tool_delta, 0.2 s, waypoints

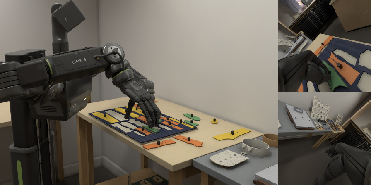R 5 310 929, 0 100 1, 86 0 -51, 81, tips 13 -10 103, 18 89 104, 3 90 105, -11 90 102, -24 88 86. L 53 547 1537, 0 100 -1, -37 1 93, 3, tips 12 -27 105, 13 -49 106, 5 -37 60, -9 -33 54, -18 -33 49. Base. Camera 1432, 0 24 97, 100 0 0

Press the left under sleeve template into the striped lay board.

R500500500t500500500 L499501505501501500498t500497499i501504500m500500500r501500501l500500500 B500500500
